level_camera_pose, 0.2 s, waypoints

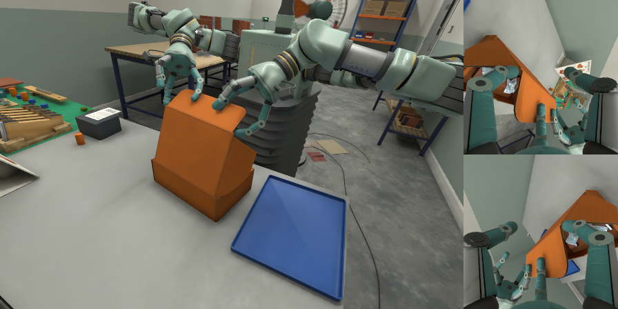R -138 198 577, 1 64 -77, 48 67 56, 84, tips 0 -50 146, 44 22 147, -44 26 147. L 5 198 473, -73 64 -22, -40 -67 -63, 86, tips 0 51 147, 44 -23 146, -45 -26 146. Base. Camera 476, 4 55 84, 100 -8 0
R466550394501564423548567556084t500500500i500500500m500500500 L501550368427564478460433437086t500500500i500500500m500500500 B500500500

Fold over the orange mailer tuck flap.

R459551398507573432545558568085t500501500i500503500m501502500 L506551363434573486449442437085i500498500m504496500
